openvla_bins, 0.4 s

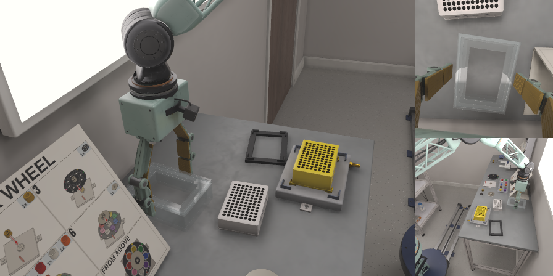R -87 109 857, 5 84 54, -48 50 -72, 139. Camera 601, -5 -84 -54

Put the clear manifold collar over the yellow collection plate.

128 128 128 128 128 128 141
